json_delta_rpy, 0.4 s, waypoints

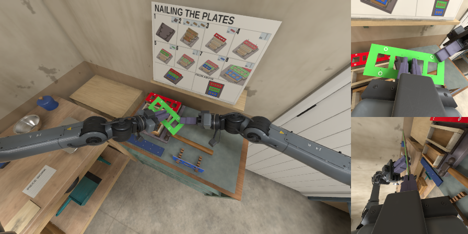R 504 13 260, 7 96 -27, 32 -28 -91, 2. L 532 102 252, 68 -61 -41, -67 -75 0, 12. Base. Head 8 58. Camera 228 10 729, 53 7 -85, 14 -99 0

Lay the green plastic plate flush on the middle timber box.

{"right": {"position": {"x": -0.1, "y": 0.0, "z": 0.2}, "rotation": {"roll": 0.1, "pitch": 0.0, "yaw": 0.0}, "grip": 0.23}, "left": {"position": {"x": 0.0, "y": 0.0, "z": 0.1}, "grip": 0.00}, "base": {"forward": 0.1, "left": -0.1, "turn_left": 0.0}}
